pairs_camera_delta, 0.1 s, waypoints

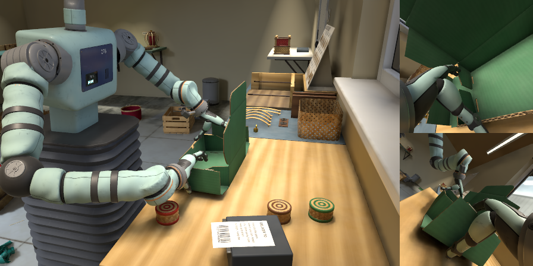R -11 116 905, 37 48 80, 37 -86 35, 81, tips 11 -13 102, 18 88 105, 4 90 106. L 56 29 1119, 5 93 35, -100 4 2, 81, tips 11 30 90, 18 -109 91, 3 -108 92. Base. Camera 1279, -2 -94 -35

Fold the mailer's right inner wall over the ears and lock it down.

R: position x=+3 y=-7 z=+3 rotation rx=+1.4 ry=+0.6 rz=-0.2 thumb thumb_x=+1 thumb_y=+3 thumb_z=+1 index index_x=+0 index_y=+1 index_z=+0 middle middle_x=+0 middle_y=+0 middle_z=+0 | L: position x=+0 y=+5 z=+3 rotation rx=+0.2 ry=+0.0 rz=+0.1 thumb thumb_x=+2 thumb_y=-4 thumb_z=+3 index index_x=+0 index_y=+4 index_z=+3 middle middle_x=+1 middle_y=+1 middle_z=+0 | base forward=+0 left=+0 turn_left=+0.0
